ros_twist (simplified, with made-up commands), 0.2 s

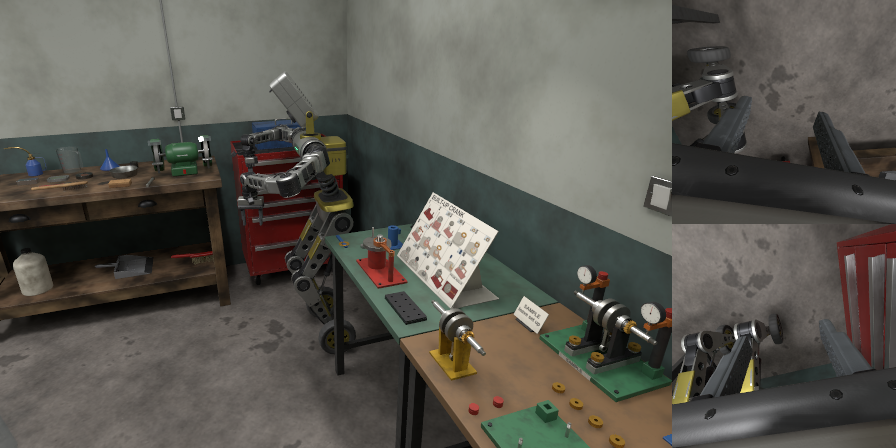R 329 -322 132, 0 0 -100, 0 -100 0, 70. L 367 213 70, 0 0 -100, 97 -26 0, 65. Base. Camera 455 2157 850, -22 -90 -39, -97 25 -2

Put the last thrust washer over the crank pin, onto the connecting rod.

right_twist: {linear: {x: -0.001, y: 0.006, z: 0.001}, angular: {x: 0.00, y: 0.00, z: 0.00}}
right_gripper: {position: 0.070}
left_twist: {linear: {x: 0.000, y: 0.000, z: 0.000}, angular: {x: 0.00, y: 0.00, z: 0.00}}
left_gripper: {position: 0.065}
cmd_vel: {linear: {x: -0.063, y: 0.000}, angular: {z: -0.11}}
